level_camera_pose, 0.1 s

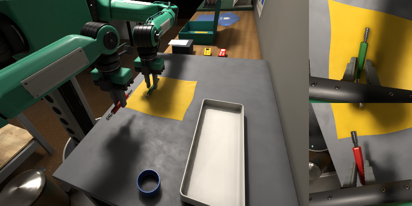R -147 334 409, 0 100 0, 92 0 -38, 16. L -50 395 582, 0 100 1, 92 1 -38, 22. Camera 417, -6 65 76, 100 10 0
R463584352500600500592500462016 L487599396500600501592501462022

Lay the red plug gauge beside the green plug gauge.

R463583352500600500592500462000 L488591399500600501592500462022
